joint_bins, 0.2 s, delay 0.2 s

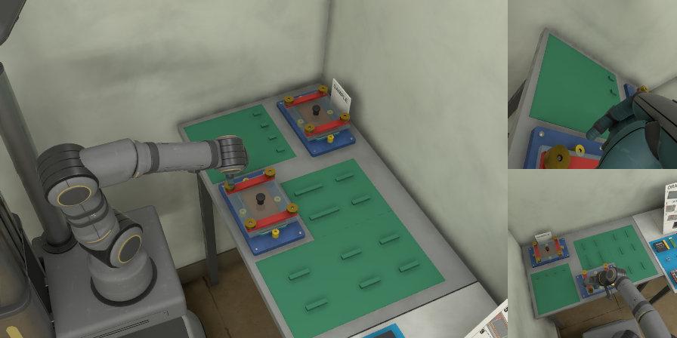R joints -34 -19 -31 131 30 49 -76, 357 93 890, 1 0 -100, 47 88 0, 22, tips 12 15 104, 13 64 105, 5 36 62. Torso joints 396. Base. Camera 89 -765 1923, 23 62 -75, 94 -35 0

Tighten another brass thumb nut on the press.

123 149 118 117 137 152 87 71 128 128 128 128 128 128 128 128 128 128 128 128 128
